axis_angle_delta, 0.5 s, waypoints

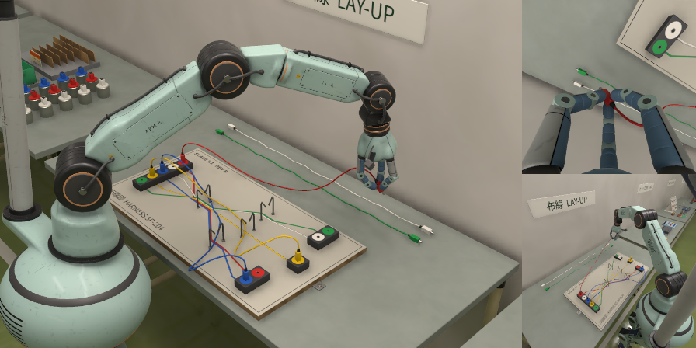R 571 -336 151, 12 -4 -99, 4 100 -3, 10, tips 0 -14 144, 11 5 145, -12 6 145. Base. Camera -582 -1177 1044, 57 63 -52, 73 -68 -1

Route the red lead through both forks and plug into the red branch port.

position: -4.2 -4.6 11.1; rotation: 0.78 -0.44 -0.44 12.2; gripper: 0.0; thumb: 0.0 0.6 -0.3; index: -2.2 -0.6 -1.3; middle: 2.1 -0.5 -1.3
base: 0.0 0.0 0.0
